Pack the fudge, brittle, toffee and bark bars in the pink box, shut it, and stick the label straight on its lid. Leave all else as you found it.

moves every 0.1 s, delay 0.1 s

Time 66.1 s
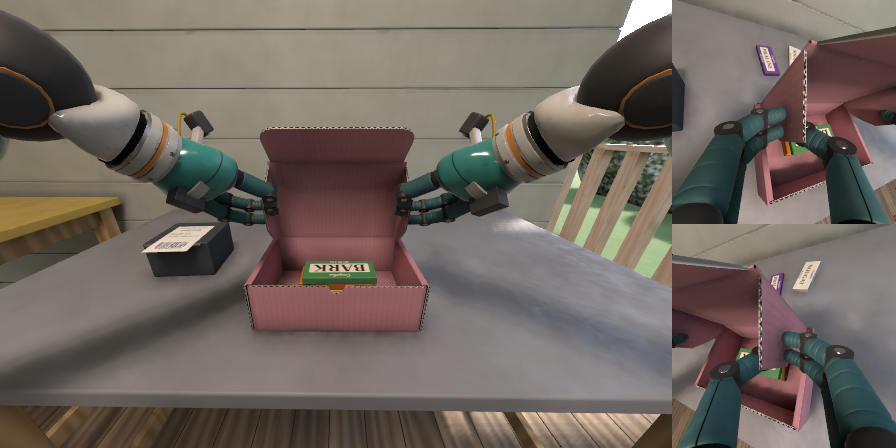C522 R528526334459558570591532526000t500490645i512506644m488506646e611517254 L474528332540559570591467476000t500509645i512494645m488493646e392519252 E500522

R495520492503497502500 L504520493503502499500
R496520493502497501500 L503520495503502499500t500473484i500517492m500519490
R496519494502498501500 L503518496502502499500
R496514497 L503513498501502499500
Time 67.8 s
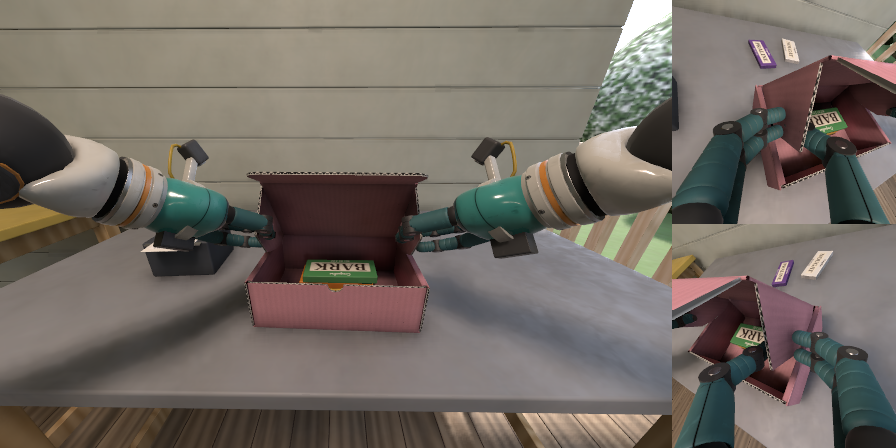C522 R529530322454557568589528537023t500480645i512520646m488521646e619516243 L473534328545556570590473465000t500509645i512494645m488493646e388519246 E500522

R531488483
R542491493499499500500i500498500
R543490503495499500500
R537486511491500499500 Li500515494m500520490
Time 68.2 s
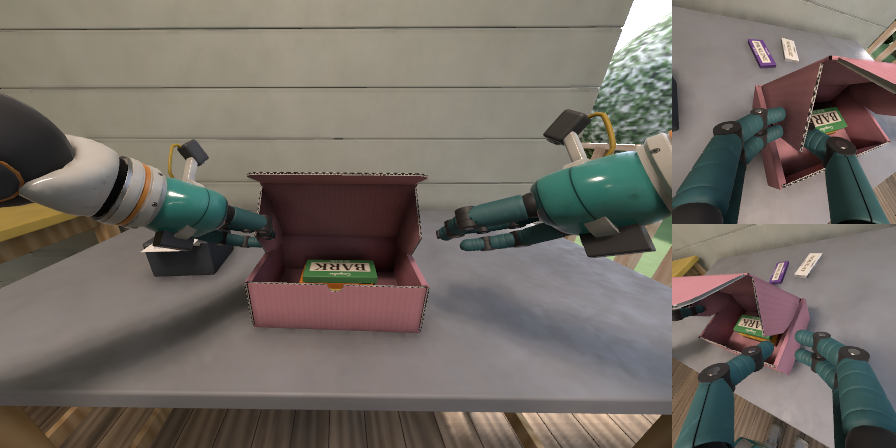C522 R544525316454558567588528537022t500480645i512520647m488519646e632502233 L473534328545557569589473464000t500509645i512494645m488492646e388519246 E500522

R520483520487500499500
R506482527483500499500
R499483529482500499500
R497483528482500499500
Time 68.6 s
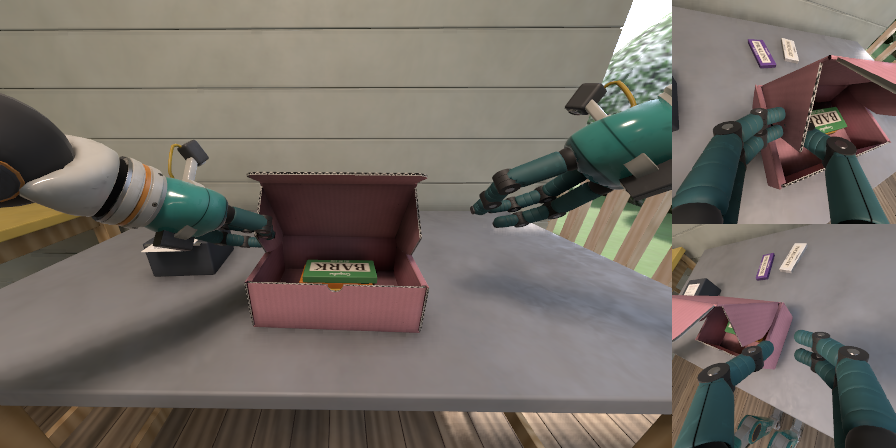C522 R552518325454572553589534531022t500480645i512519647m488519646e631491246 L473534328545557569589473464000t500509645i512494645m488492646e388519246 E500522

R496483528482500499500
R494483529482499499500
R488484530482499499500
R480485529483500499500
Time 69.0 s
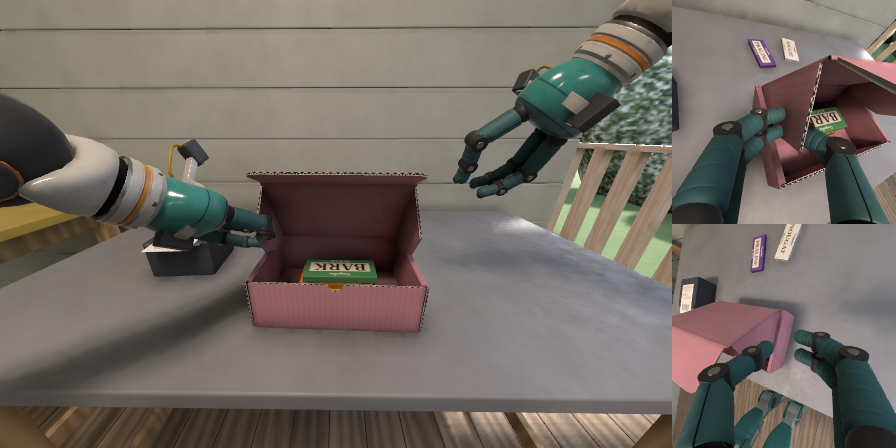C522 R549511337455584531589540521022t500480645i512519647m488519646e617485266 L473534328545557569589473464000t500509645i512494645m488492646e388519246 E500522

R467491523488500499500
R456497516494501499500
R452501511498501499500
R451503508
